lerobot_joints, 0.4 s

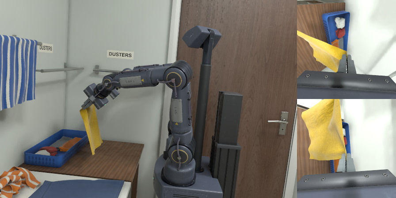R joints -58 9 -44 98 -4 34 -86, 533 -118 315, 67 29 -68, 71 1 70, 2. L joints -8 8 11 100 -7 29 93, 533 88 314, 66 -43 -62, 68 -2 73, 2. Torso joints 421. Base. Camera 131 1373 552, 8 -99 -13, -99 -9 8
{"right_j1.pos": -57.9, "right_j2.pos": 9.0, "right_j3.pos": -43.9, "right_j4.pos": 98.5, "right_j5.pos": -4.4, "right_j6.pos": 33.6, "right_j7.pos": -85.8, "right_grip.pos": 2, "left_j1.pos": -8.3, "left_j2.pos": 7.9, "left_j3.pos": 11.1, "left_j4.pos": 100.2, "left_j5.pos": -7.2, "left_j6.pos": 29.0, "left_j7.pos": 93.4, "left_grip.pos": 2, "t1.pos": 420.6, "forward.pos": 0.0, "left.pos": 0.0, "turn_left.pos": 0.0}

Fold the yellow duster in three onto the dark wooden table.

{"right_j1.pos": -55.2, "right_j2.pos": 16.5, "right_j3.pos": -45.7, "right_j4.pos": 90.1, "right_j5.pos": -5.0, "right_j6.pos": 46.6, "right_j7.pos": -82.5, "right_grip.pos": 0, "left_j1.pos": -19.9, "left_j2.pos": 17.4, "left_j3.pos": 6.9, "left_j4.pos": 87.8, "left_j5.pos": -23.0, "left_j6.pos": 48.4, "left_j7.pos": 115.0, "left_grip.pos": 0, "t1.pos": 420.6, "forward.pos": -0.1, "left.pos": -0.1, "turn_left.pos": 0.0}
